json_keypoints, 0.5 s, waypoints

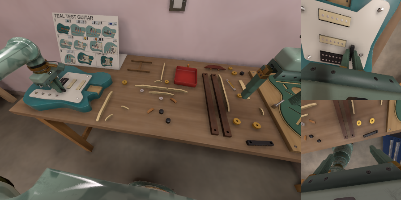R 393 -265 1120, 0 0 -100, 0 -100 0, 110. L 468 535 925, 1 0 -100, -100 0 -1, 10. Base. Head 10 52. Camera 143 13 1360, 61 11 -79, 17 -98 0
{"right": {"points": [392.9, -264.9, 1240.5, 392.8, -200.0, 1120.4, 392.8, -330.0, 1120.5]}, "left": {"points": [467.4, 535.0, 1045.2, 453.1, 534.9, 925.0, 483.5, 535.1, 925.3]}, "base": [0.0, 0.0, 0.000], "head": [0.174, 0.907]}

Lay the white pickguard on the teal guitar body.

{"right": {"points": [393.4, -264.8, 1240.3, 393.3, -199.8, 1120.2, 393.3, -329.8, 1120.3]}, "left": {"points": [468.3, 534.9, 1041.2, 446.1, 534.7, 921.2, 490.5, 535.3, 921.1]}, "base": [-0.3, 0.4, 0.000], "head": [0.173, 0.908]}
